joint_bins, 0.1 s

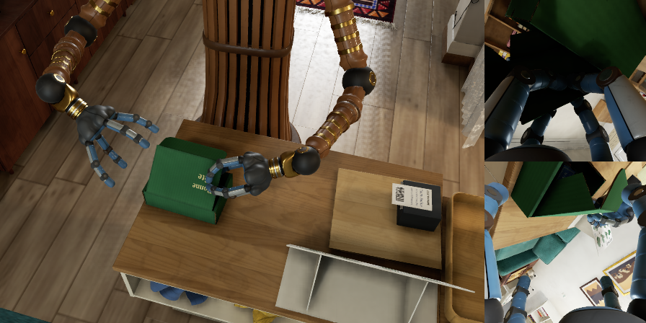R joints 61 47 -69 97 91 -75 -49, 727 -187 1032, 22 80 -56, 22 52 82, 195, tips 0 -107 179, 107 0 179, 0 107 179, -107 0 179. L joints 55 36 -75 89 100 -57 -82, 739 45 969, 26 -92 -28, 15 32 -94, 11, tips 0 15 176, 12 3 171, -2 -15 171, -14 1 175. Torso joints 401. Base. Camera 1537 283 2119, -61 -11 -78, -19 98 1

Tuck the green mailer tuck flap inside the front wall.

124 132 128 125 130 125 130 254 128 128 128 128 128 128 128 128 128 128 128 128 128 128 128 128 128 128 128 0 128 128 128 128 128 128 128 128 128 128 128 128 128 128 128 128
